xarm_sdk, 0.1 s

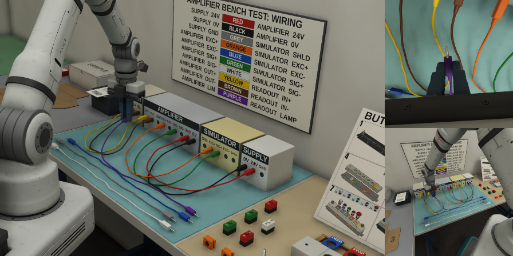R 608 38 89, -1 0 -100, -11 -99 0, 11. Base. Camera -719 -658 700, 86 31 -40, 35 -94 4
arm.set_servo_cartesian([608.1, 38.0, 88.8, -180.0, 0.4, -6.5])
arm.set_gripper_position(83)
base.move(0.0, 0.0, 0.0)

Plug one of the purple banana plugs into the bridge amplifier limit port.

arm.set_servo_cartesian([629.8, 14.2, 83.3, -180.0, 0.1, -15.7])
arm.set_gripper_position(0)
